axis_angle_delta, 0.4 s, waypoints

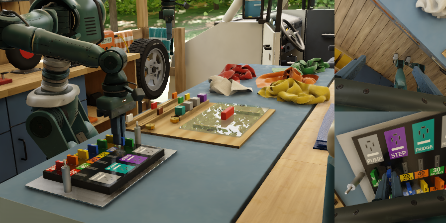R 296 -579 63, 0 0 -100, -46 -89 0, 8. L 411 325 234, 0 0 -100, 0 -100 0, 110. Base. Camera 468 -1590 435, -4 96 -29, 100 3 -3

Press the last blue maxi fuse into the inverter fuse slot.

right position: 0.0 0.0 -1.7; gripper: 0.0
base: 0.0 0.0 0.0
